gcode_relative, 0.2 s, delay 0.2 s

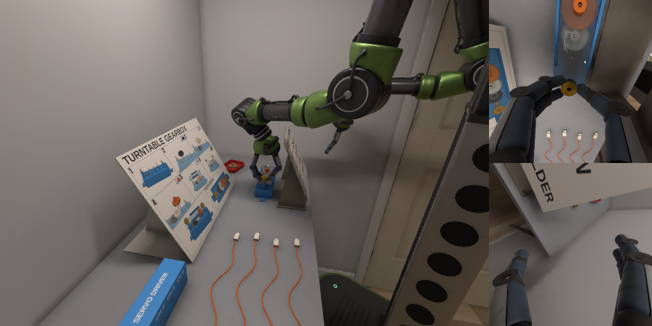R 357 -146 172, 68 19 -71, 68 18 71, 126, tips 0 -75 146, 12 74 147, -12 74 147. L 397 160 84, 0 0 -100, -85 -53 0, 17, tips 0 17 145, 12 -17 146, -12 -17 146. Base. Camera -22 749 443, 61 -69 -39, -75 -66 1

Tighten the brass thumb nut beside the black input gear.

T1 G91 G1 X0.4 Y-0.1 Z-0.1
T2 G91 G1 X1.7 Y-0.5 Z0.2 A0.2 B0.0 C23.5 S26.4
T2 M100 (thumb) 0.0 1.9 0.1
T2 M100 (index) 0.0 -1.4 0.0
T2 M100 (middle) 0.0 -1.6 0.1
